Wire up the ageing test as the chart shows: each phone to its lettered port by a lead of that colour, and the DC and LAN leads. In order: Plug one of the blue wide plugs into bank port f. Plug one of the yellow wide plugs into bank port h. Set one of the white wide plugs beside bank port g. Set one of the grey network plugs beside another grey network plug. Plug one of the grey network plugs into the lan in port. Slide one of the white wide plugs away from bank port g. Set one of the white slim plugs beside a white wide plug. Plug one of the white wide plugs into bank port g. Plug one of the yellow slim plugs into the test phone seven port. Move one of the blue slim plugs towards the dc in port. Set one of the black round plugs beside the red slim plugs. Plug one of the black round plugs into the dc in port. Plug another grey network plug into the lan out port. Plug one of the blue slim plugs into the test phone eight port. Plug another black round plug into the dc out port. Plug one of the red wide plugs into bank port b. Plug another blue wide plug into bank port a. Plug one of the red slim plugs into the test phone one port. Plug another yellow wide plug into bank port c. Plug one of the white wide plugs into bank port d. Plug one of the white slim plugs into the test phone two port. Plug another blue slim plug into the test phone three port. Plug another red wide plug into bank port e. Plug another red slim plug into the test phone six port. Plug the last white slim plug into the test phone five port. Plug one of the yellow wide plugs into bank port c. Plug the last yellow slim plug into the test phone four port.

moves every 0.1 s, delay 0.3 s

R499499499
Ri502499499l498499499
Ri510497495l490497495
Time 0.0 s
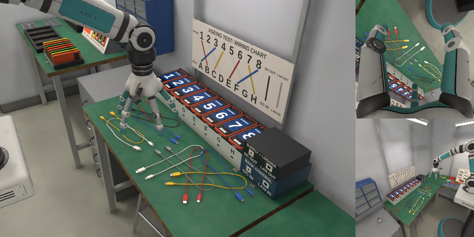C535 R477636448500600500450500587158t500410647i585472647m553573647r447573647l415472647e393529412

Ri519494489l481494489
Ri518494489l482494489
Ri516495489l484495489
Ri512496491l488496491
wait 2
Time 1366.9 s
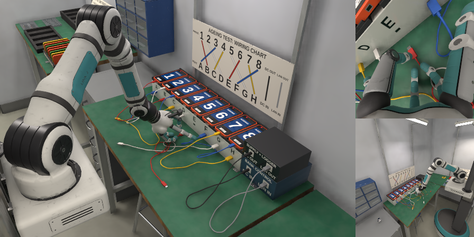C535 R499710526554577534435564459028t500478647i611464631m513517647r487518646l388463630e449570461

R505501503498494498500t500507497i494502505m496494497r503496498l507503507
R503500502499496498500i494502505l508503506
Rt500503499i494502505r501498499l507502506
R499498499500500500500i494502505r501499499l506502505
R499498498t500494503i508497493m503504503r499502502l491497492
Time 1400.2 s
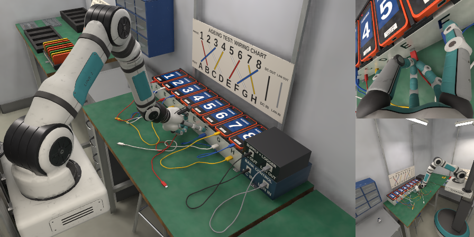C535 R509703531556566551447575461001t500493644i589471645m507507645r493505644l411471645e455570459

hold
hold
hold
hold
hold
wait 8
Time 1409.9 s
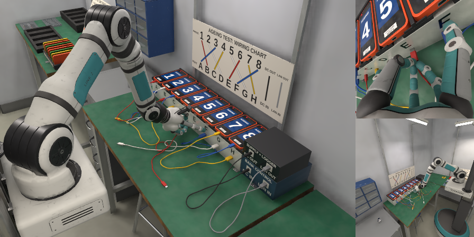C535 R509703531556566551447575461001t500493644i589471645m507507645r493505644l411471645e455570459

hold
hold
hold
hold
hold
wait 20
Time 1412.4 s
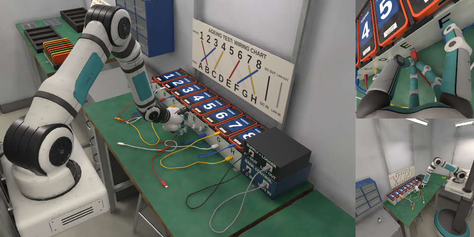C535 R509703531556566551446575461001t500493644i589471645m507507645r493505644l411471645e456570459

hold
hold
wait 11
R500498500
R501498500
R502499500
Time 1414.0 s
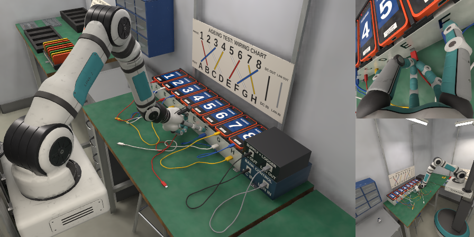C535 R509703531556566551446575461001t500493644i589471645m507507645r493505644l411471645e456570459

R502499500
hold
hold
hold
hold
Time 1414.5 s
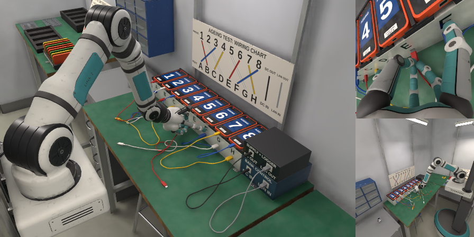C535 R509703531556566551446575461001t500493644i589471645m507507645r493505644l411471645e456570459

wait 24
R501499500502503497500
R502500500502505494500
R501500500502504495500
R502499500501502498500t500500501i501500499m498498498r503501499l499500499
Ri504499498m498498499r503501500l496499498
Ri506498497l494498497
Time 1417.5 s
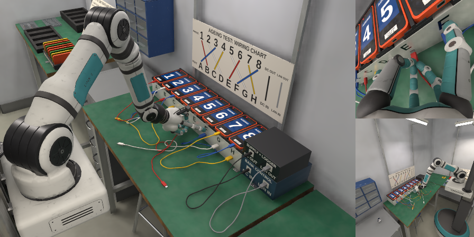C535 R510703531561562549449578465001t500493643i589471645m506508645r493505644l411471645e455572460

R501499501502503496500t500501499i506498497l494498497
R501500501503505492500i505498497m498497498l496499497
R502501502504506489500t500500499l497499498
R503500503505505487500
R505500504507503486500r502499499
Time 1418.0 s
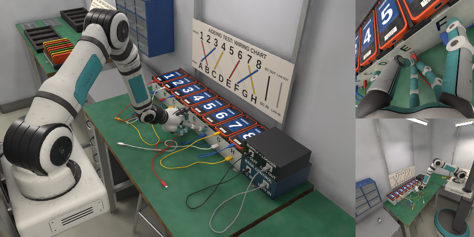C535 R510703531564560548450580467002t500493644i594470643m506510646r493506645l405469643e454573461

R504501502508501487500t500501500
R503501500508500488500t500502499i499500501m497496497r503499498l502501501
R502500500506500490500t500498503i516495488m499499501r501501502l485495488
R500500499504500494500t500500503m498498501r502500502
Rt500501502m497498501l487496490
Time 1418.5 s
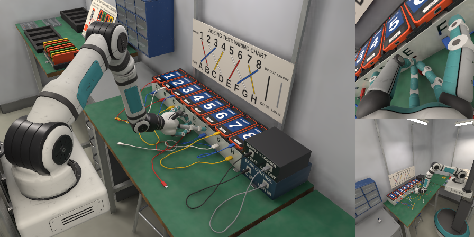C535 R512704533579537549468593480002t500493644i597468641m507508646r494506645l402468641e451584467

R500499499t500504500m495495501r505496502
Rt500501499m495495501
R500499498t500506497i498501502m495495496r505496496l502501502
R497498497498500503500t500509495i494502505m493492492r508493493l506502505
R494497495496500506500m495496495
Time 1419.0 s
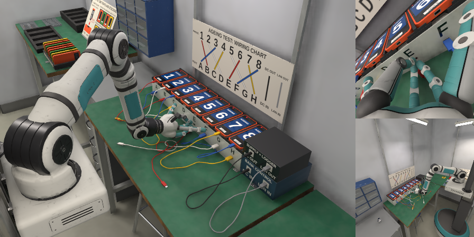C535 R513704533581529550475596485001t500493647i613463629m507508650r494506650l387463629e451589469

R491495494494500510500t500505497i498501502m495496495r506496496l502501502
R489496492492500512500t500500499i503499498m496498497r503498497l497499498
R490495492492499511500t500493500i505498496m500502498r498505499l495498496
R492496492492497510500t500496501m498500499r501502498
R494497493492496509500t500494501m500502499r500504499
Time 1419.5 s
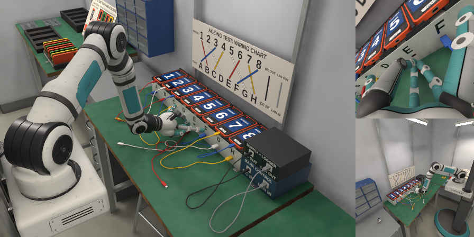C535 R510703532578541548465591478000t500495646i608465633m507507648r494506649l392465633e450584468

R494498493492496508500t500497501
R493498493493496508500t500495500m502504499r499505499
R494497493493497508500t500499500m500502500r500502500
R494497493493497507500t500496500m502504500r498504500
R494498494493496507500t500498500m501502500r499502500
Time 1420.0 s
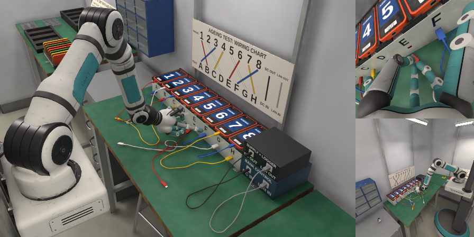C535 R505703528566560545452580463007t500488647i612463630m507509647r493509647l388463630e450572462

R495498495494497506500t500495500m503504500r497503500
R497498495496498505500t500493500m504506500r495505500
R498498497r496505500
R499499498499500501500t500496500r497504500
hold
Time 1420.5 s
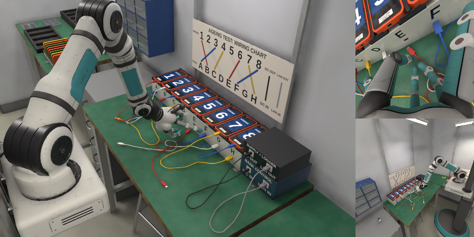C535 R502703525556573540446568451018t500483646i612463630m510513646r490514647l388463630e451566458

R500499499m501501500
hold
hold
R503501499500497499500
R506504499501494498500t500501500r501499500
R508507499501491498500t500503499m499498499r502498499
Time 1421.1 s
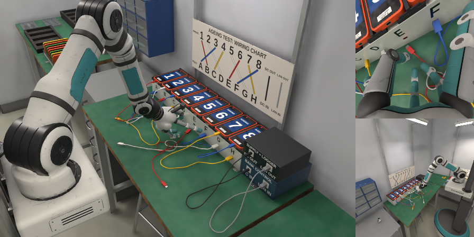C535 R502703525554574539445567450029t500478646i612463630m513518646r487518647l388463630e451565457

R508507499501490498500t500501500m500499500r501499500
R507508499501492498500t500501499m499499499r501499499
R504508499501495499500t500504498i498501502m498497498r502497498l502501502
R502507499t500500501i500500499m499499501r500499501l500500499
R500506498t500501500i499500500m499500500r501499500l500501500
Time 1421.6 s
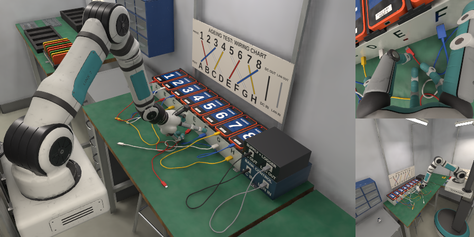C535 R505706525551572547454569444026t500479646i612463630m513517646r488517646l388463630e455568457

R499505498t500498501i502499498m501502501r499501501l498500498
R499503498t500502501m499499501r501498501
R499502498t500503501m498498501r502498501l499499499
R499502497t500504501m498497501r502498501
R499502497t500504500m497497500r502498500
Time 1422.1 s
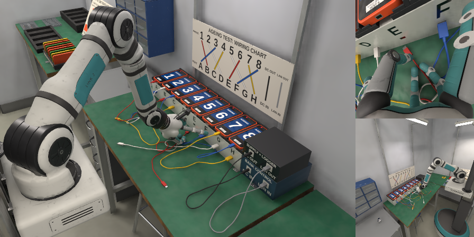C535 R506710525550572549456569443023t500480646i613463629m512516646r489515646l388464630e457571458

R499503497t500502499m499499500r501500500l501500501
R498503497t500506497i498501502m497497498r503498498l504501504
Rt500506497i494502505m497498498r503498498l506502505
R499502497t500506497i494502505m496497498r504498499l506502505
R499502497t500502499i494502505m498500499r502501500l506502505
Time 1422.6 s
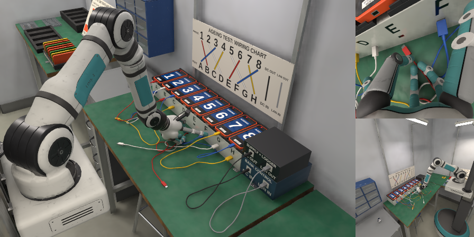C535 R506711525550572549456569443011t500486646i613463629m510510646r491509645l387463629e458572459

Rt500502499i494502505m498499499r502500500l506502505
Ri494502505l506502505
Ri494502504r502501500l506502504
Ri494502504l505502504
Ri494502504m497500500
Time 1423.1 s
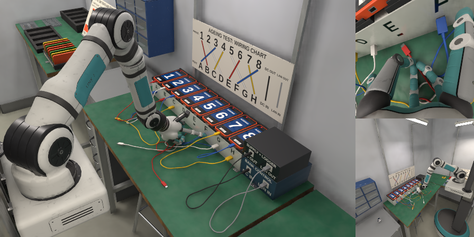C535 R505712524550572549456569443002t500492643i605466636m508507644r493505643l396466637e458572459

Ri493502504l503501502
Ri494502503r503501500l499500499
Rt500502499m498500499
Ri496502502
Ri495502502
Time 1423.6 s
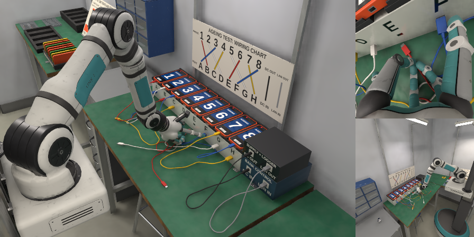C535 R505712524550572549456569443001t500492643i595469642m507507644r493505643l403469642e458572459

hold
hold
hold
Ri497501502r503500499
hold
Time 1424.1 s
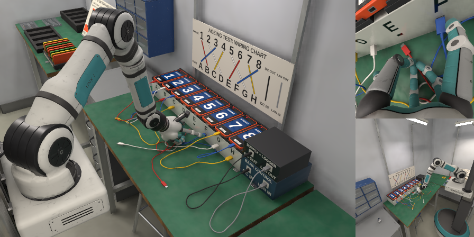C535 R505712524550572549456569443001t500493643i592470643m507507644r494505644l404469643e458572459

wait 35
R498499497
R497499495
R496498493
R496497492m497499499
R496496492
R495496491
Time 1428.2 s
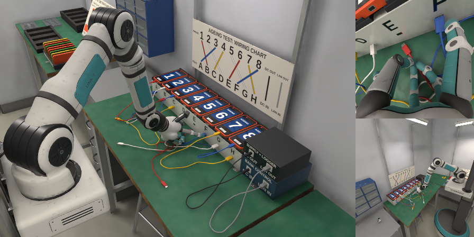C535 R505712523550572549456569443001t500493643i591470644m507507644r494505643l404469643e457572459

R494496490t500495504i523493484m501504503r499505503l483494486
R494496489t500499504m499501503r501502503
R494497488m498499502
R494497488t500501500m499499499r501500500
R495496492m498498499r501500500
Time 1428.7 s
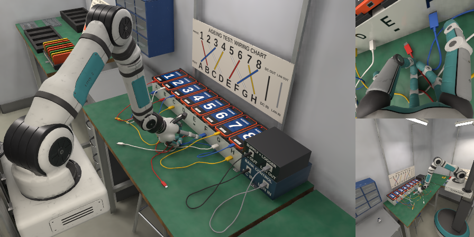C535 R502711519550572549456569443003t500492644i594469643m507508645r493506644l402468641e456569458

R497496495t500498500m499500500r500501500
R499497498t500497500m500501500r499503500
R501497500r500502500l498499498
R502496502t500496500m501503499r498504500
R502496502t500498500m500501499r500502500
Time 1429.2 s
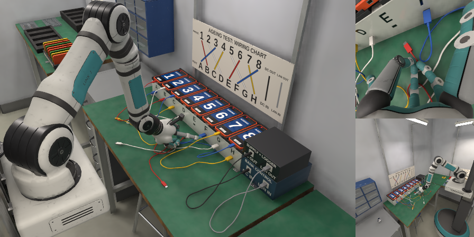C535 R500709515550572549456569443005t500490646i612464629m507509647r493507647l392465633e455567457

R503496503t500496500m502504500r498504500
R504496505t500498500m501502500r499502500
R505496507t500495500m503504500r497504500
R505496507t500498500m501502500r499502500
R504497506t500496500m503504500r497504500l496499496
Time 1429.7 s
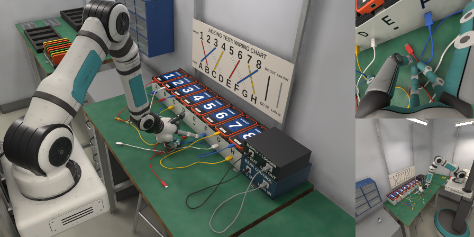C535 R501708516550572549456569443012t500486646i612464629m508511646r492511646l392465634e455566456

R503497504t500496500m503504500
R502498502r498503500
hold
hold
hold
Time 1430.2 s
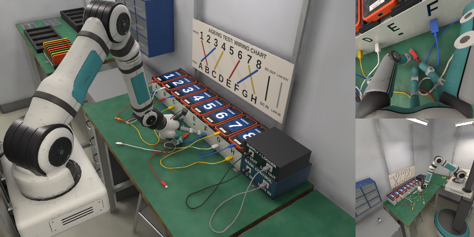C535 R503707520550572549456569443023t500480646i612464629m511516646r489516646l392465634e456566456

hold
R501500501500499499500
R504502503499499497500
R506503504499499497500
R506503504499499497500t500501500m500499500l495499495
R505503503499499497500t500503499i500500501m499499499r501498499l495499496
R502504501t500501500i501500500m500500501r500499500l495498495
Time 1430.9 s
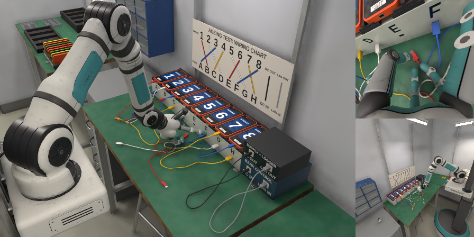C535 R504707521551571549458570442027t500478646i612464629m513518646r488517646l392465634e456568457

R500504500m499500500
R500502499t500503499i497501502m498498499r502498499l498499498
R500502499t500507497i494502505m496495497r503497498l502501502
R500502499t500505498i493502506m498496498r502499499l505502504
R500502499t500504498i495501504m498497498r502499499l506502505
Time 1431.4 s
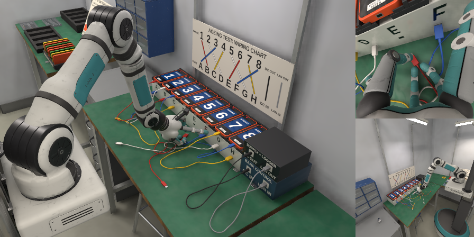C535 R506709523553570548461570440024t500480646i613463629m513517647r489515646l390464632e457571458

R500502498t500501500i497501502m500499500r500501501l506502504
R499502497t500501500i498501501m499499500r500501501l506502504
R499503497t500499501i499500501m500500501r499503502
R499503497t500501500m498499500r501502501l506502504
R499503497t500501500m499500501r500503502l506502504
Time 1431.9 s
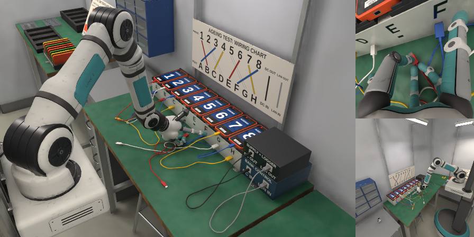C535 R506710523552570548461570440012t500486644i602467639m510513644r492510643l397466637e457572459

R499503497t500502499m498499500r501502501
R499503497t500503499i501500499m498499499r502503501
Rt500501500m498501500r501504502
Rt500501500m498501500r501504502
Rt500501500m497500500r501504502
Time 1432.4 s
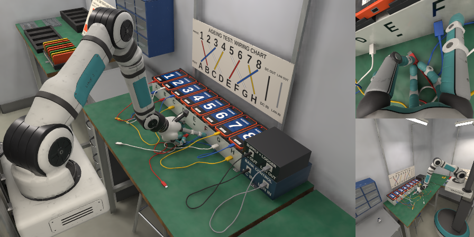C535 R506711523553570548461570440009t500487644i599468641m510510644r492506642l405469643e457572459

Rt500502499r502503501
hold
Rl501500500
Rt500501500
hold
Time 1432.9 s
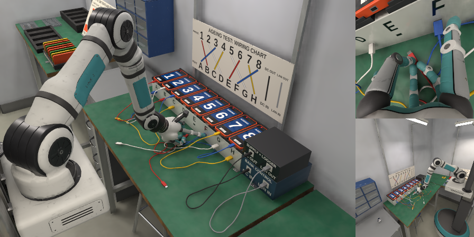C535 R506711522553570548461570440005t500490643i596469643m509508644r493505642l406469643e457572459

Rl502501501
Rt500501500m498500500l503501501
hold
Rr502503502l502501501
Rm498500500
R500501498t500501500
Rm497500499r502503501l501500500
Rt500502499r502503501
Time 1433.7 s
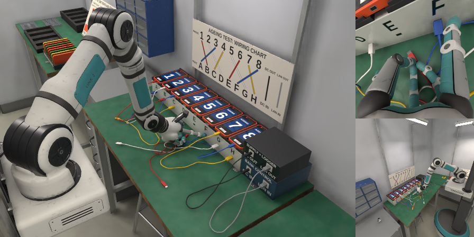C535 R506712522553570548461570440002t500491643i595469643m508507644r493504642l410471645e457572459

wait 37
R500500498
R500499498
hold
R500498498r502502501
R499497498
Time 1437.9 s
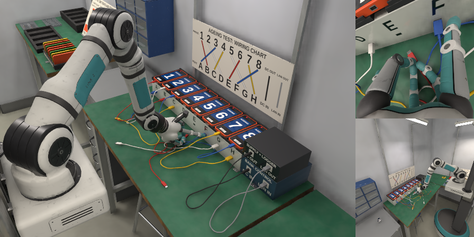C535 R506712522553570548461570440001t500492643i595469643m508507644r494504642l411471645e457572459

R498495498
R498493499500501501500
R497491500501502501500t500495503i517494486m502504503r499505503l476492484
R497490502501505502500t500499504m499501503r501502503
R496489503501507503500
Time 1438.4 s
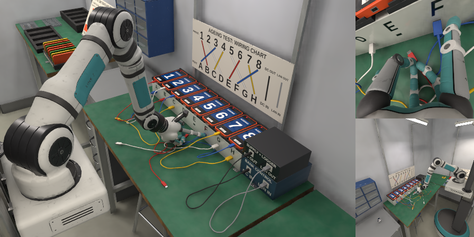C535 R505711522553570548461570440002t500492643i595469643m507508644r494505643l411471645e457571459

R496488504502507503500t500503501m497497500r502498501
R497488504502507503500t500505500m496495500r504496501
R499488505502507502500t500505500m496495500r505495502
R500489506502506501500m495494501
R500490506501505501500t500505498i504499496m495496497r506494498l500500501
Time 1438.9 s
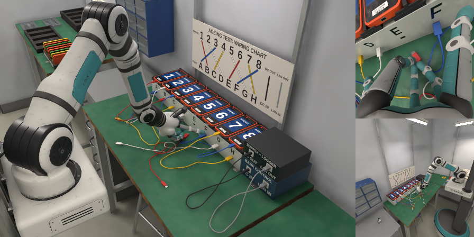C535 R504706523554571545453570446005t500491647i608465634m507509647r493508647l388463630e454567458

R500492505501505501500i503499498m495496496l503501503
R500495502m495496496
Ri502500498l502501502
Ri500501500
Ri498501502l499500499
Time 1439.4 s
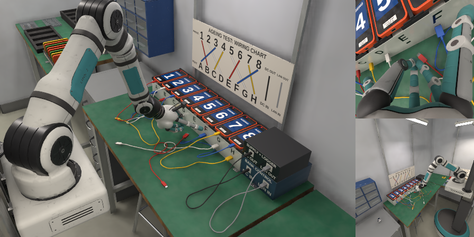C535 R504701527557572541445569453000t500494648i608465633m507506649r494505651l388463630e451565457

hold
Ri498500502
Ri499500500
Ri501499499m496496497r505495497
hold
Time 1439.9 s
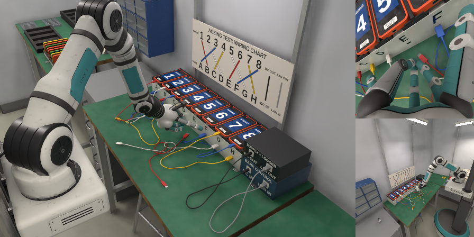C535 R504701527557572540445569454000t500494648i609465633m507506649r494505651l392465634e451565457

hold
Ri502500498
hold
Rr505496497
Rt500504497
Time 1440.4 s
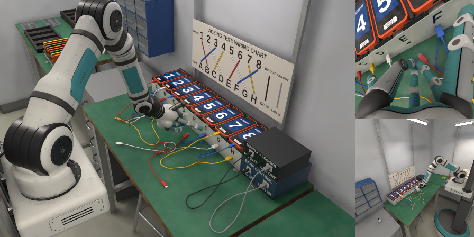C535 R504701527557572540445569454000t500494648i609464633m507506649r494505651l393465634e451565457

hold
hold
Rt500505497i503499498m495496497r505495497l499500499
Ri504499497l498499498
R501501497500498500500t500502498m496498497r504497497l496499497
R502503496500497500500t500500499i504499497m497499498r503499497l496499497
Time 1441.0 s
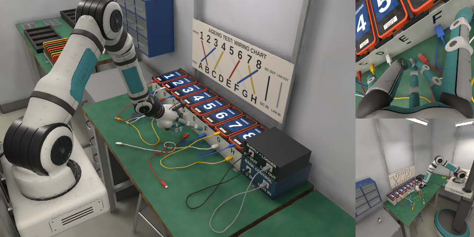C535 R504701527557572540445569454000t500494647i606466635m507506649r494505651l393465634e451565457

R503504495500496501500t500495499i504498496m500503498r500503496l496499497
R503504495500495501500t500498500m499501499r499504499l496499496
R503505495500494500500t500496500m500503499r499505498
R503505495500494500500t500499501m499501500r500503499l497499497
R503505494500495500500t500496500m501504499r499504498
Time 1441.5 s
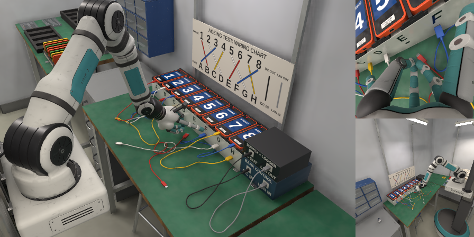C535 R505702526555572542446569451001t500492646i611464631m507506648r494505649l391465633e452566457

R503505494500495500500t500499500m500502500r500501500
R503505494500494501500t500496500m502504500r499504500
R502505495500495501500t500493500m504506500r497505500
R501506496500497500500t500492500m504506500r496506500
R501506498500498500500
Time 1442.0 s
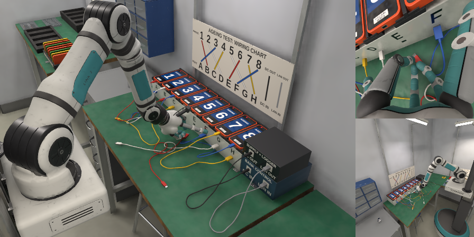C535 R506705524550573547451569446009t500488647i613463629m507510646r492510647l387464629e456567456

R501505499m502503500
R501504500t500501500m500501500r499500500
R500503500t500501500r500499500
R500502499t500502500m499499500r501499500
R500502499t500503499i499500501m499498499r502499499l501500501
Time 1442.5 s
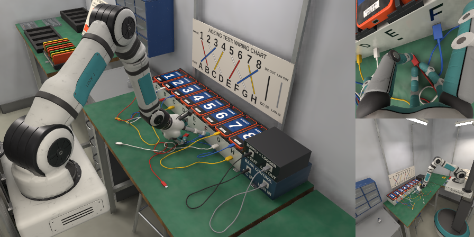C535 R507709523547573550454568443024t500480647i613463629m512516647r488516647l387464629e459569456

R500502500t500505497i496501503m497497498r503498498l505501505
R499502499t500506497i494502505m497497498r503497498l506502505
R499502499t500503499i494502505m498499500r502499500l506502505
R499502498t500502500i494502505m498499500r502499500l506502505
R499502498t500500501i494502505m498501501r500501501l506502505
